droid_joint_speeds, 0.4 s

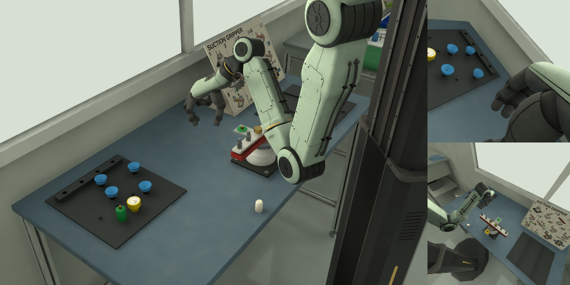R joints 68 3 130 29 -106 -36, 327 -329 202, -1 0 -100, 95 -30 -1, 46, tips 19 24 149, 31 89 150, 8 89 150, -13 49 79. Torso joints 737. Base. Camera 411 812 916, -8 -82 -57, -100 10 -1

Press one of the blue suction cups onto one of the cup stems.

[-0.60, -0.10, -0.25, -0.34, 0.50, 0.30, 0.60, 0.000, 0.000, 0.000, 0.000, 0.000, 0.000, 0.000, 0.000, 0.000, 0.000, 0.000, 0.000, 0.000, 0.000, 0.000, 0.000]
